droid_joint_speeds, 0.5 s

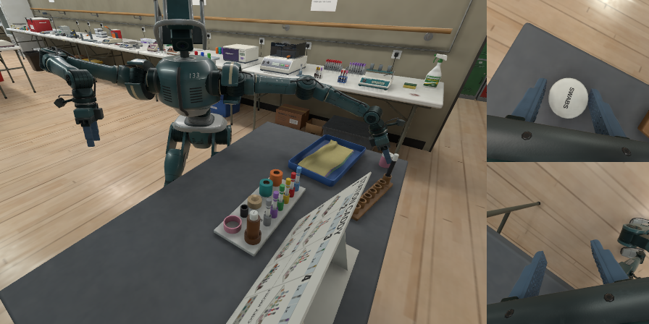R joints 127 57 -117 117 -79 80 -54, 427 -243 913, 18 0 -98, -92 -35 -17, 60. L joints 68 93 -98 34 107 -44 17, 195 914 781, 13 51 -85, 97 -26 -1, 56. Torso joints 256. Base. Camera 1152 364 1333, -84 -7 -55, -9 100 1

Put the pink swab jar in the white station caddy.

[0.00, 0.00, 0.00, 0.00, 0.00, 0.00, 0.00, 0.45, 0.00, 0.00, 0.00, 0.00, 0.00, 0.00, 0.00, 0.57, 0.000, 0.000, 0.000, 0.000]
